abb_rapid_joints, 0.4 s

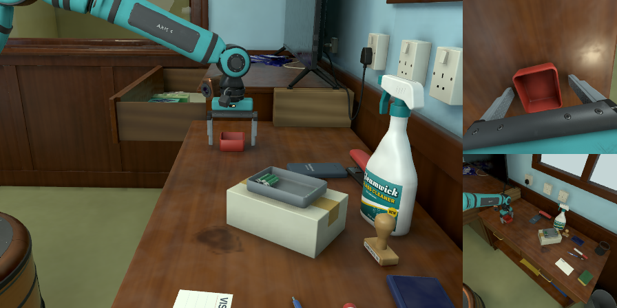R joints -12 28 87 0 65 -78, 879 180 21, 0 0 -100, -100 0 0, 110. Camera 901 -911 376, -2 94 -34, 100 2 1
MoveAbsJ [-12.4,28.1,87.2,0.0,64.6,-77.6], vmax, fine, tool0;
g_MoveTo 109.8;

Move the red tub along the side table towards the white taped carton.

MoveAbsJ [-12.4,28.1,87.3,0.0,64.6,-77.5], vmax, fine, tool0;
g_MoveTo 69.8;
